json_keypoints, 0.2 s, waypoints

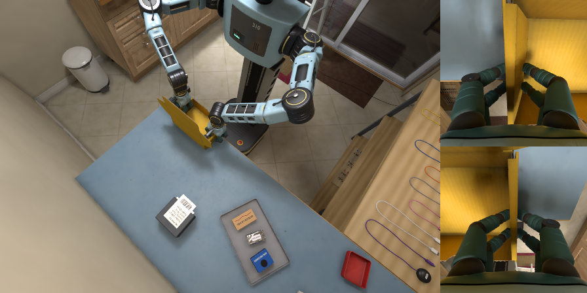R 440 -106 50, 0 0 -100, -1 -100 0, 2, tips 19 -9 130, 19 10 130, -19 10 130, -19 -9 131. L 440 115 30, 0 -3 -100, 0 -100 3, 18, tips 19 20 130, 19 -14 129, -19 -15 129, -19 20 130. Base. Camera 779 396 963, -31 -23 -93, -66 75 3
{"right": {"points": [439.8, -106.2, 169.6, 439.7, -94.8, 49.6, 439.5, -117.3, 49.6], "thumb": [18.5, -9.0, 129.7], "index": [18.6, 9.6, 130.3], "middle": [-18.6, 9.8, 129.9], "ring": [-18.6, -9.0, 130.5]}, "left": {"points": [440.0, 118.9, 150.4, 440.3, 95.9, 31.1, 440.3, 134.0, 29.9], "thumb": [18.6, 20.0, 129.7], "index": [18.6, -14.3, 128.7], "middle": [-18.6, -14.6, 128.5], "ring": [-18.6, 19.8, 129.9]}, "base": [0.0, 0.0, 0.000]}

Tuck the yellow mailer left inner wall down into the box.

{"right": {"points": [440.5, -107.1, 169.7, 440.4, -96.9, 49.7, 440.3, -117.4, 49.7], "thumb": [18.5, 16.1, 114.2], "index": [18.6, -30.3, 96.4], "middle": [-18.6, -26.2, 103.9], "ring": [-18.6, 29.5, 99.8]}, "left": {"points": [440.4, 123.7, 145.7, 440.3, 105.5, 26.6, 440.3, 127.9, 25.3], "thumb": [18.6, 7.6, 125.6], "index": [18.6, 5.2, 119.7], "middle": [-18.6, 3.9, 120.5], "ring": [-18.6, -2.7, 120.9]}, "base": [0.0, -0.1, 0.000]}
